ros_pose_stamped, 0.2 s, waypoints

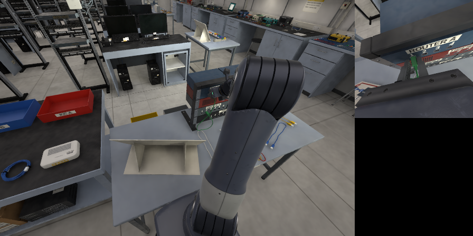R 549 -277 300, 71 0 -70, 1 -100 1, 20. Base. Head -20 45. Camera 17 125 753, 66 -24 -71, -34 -94 0
pose: {position: {x: 0.5491, y: -0.2772, z: 0.3005}, orientation: {x: 0.922, y: 0.005, z: 0.386, w: 0.003}}
gripper: {position: 0.0203}
base: {forward: 0.0000, left: 0.0000, turn_left: 0.000}
head: {pan: -0.351, tilt: 0.785}

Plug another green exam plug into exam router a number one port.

pose: {position: {x: 0.5487, y: -0.2774, z: 0.3008}, orientation: {x: 0.923, y: 0.006, z: 0.385, w: 0.002}}
gripper: {position: 0.0283}
base: {forward: -0.0002, left: 0.0000, turn_left: 0.000}
